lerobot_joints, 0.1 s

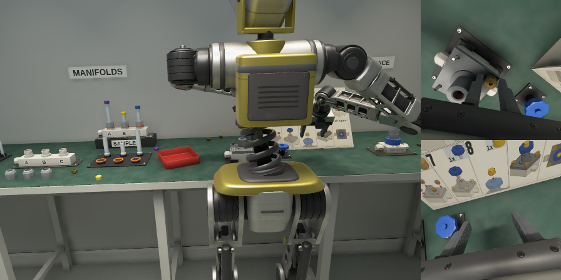R joints 0 56 -18 133 -149 79 46, 392 -280 105, 52 -1 -85, -2 -100 0, 76. L joints 80 10 -102 86 -98 75 102, 417 -15 76, 0 -1 -100, 40 -91 0, 29. Torso joints 479. Base. Camera -751 155 451, 95 0 -30, -1 -100 -3
{"right_j1.pos": -0.3, "right_j2.pos": 55.7, "right_j3.pos": -17.9, "right_j4.pos": 132.6, "right_j5.pos": -149.4, "right_j6.pos": 78.8, "right_j7.pos": 45.6, "right_grip.pos": 70, "left_j1.pos": 80.5, "left_j2.pos": 9.9, "left_j3.pos": -102.4, "left_j4.pos": 86.0, "left_j5.pos": -98.3, "left_j6.pos": 75.3, "left_j7.pos": 102.0, "left_grip.pos": 26, "t1.pos": 479.1, "forward.pos": 0.0, "left.pos": 0.0, "turn_left.pos": 0.0}

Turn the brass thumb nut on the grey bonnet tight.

{"right_j1.pos": -0.3, "right_j2.pos": 55.7, "right_j3.pos": -17.9, "right_j4.pos": 132.5, "right_j5.pos": -149.4, "right_j6.pos": 78.7, "right_j7.pos": 45.6, "right_grip.pos": 70, "left_j1.pos": 80.3, "left_j2.pos": 10.0, "left_j3.pos": -102.2, "left_j4.pos": 86.2, "left_j5.pos": -98.7, "left_j6.pos": 75.3, "left_j7.pos": 131.6, "left_grip.pos": 26, "t1.pos": 479.6, "forward.pos": -0.2, "left.pos": 0.0, "turn_left.pos": 0.0}
